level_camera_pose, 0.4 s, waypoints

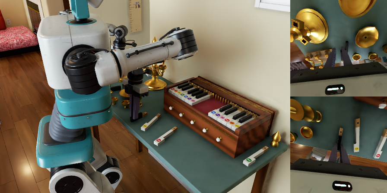R -62 629 959, -7 100 -6, 64 0 -77, 11. L -181 588 1306, -19 98 -2, 48 7 -87, 24. Base. Camera 658, -1 48 87, 100 2 0
R485657490493600494564500423011 L455647576481598498548507413024 B500500500

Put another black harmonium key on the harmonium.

R488643488493600494564500423000
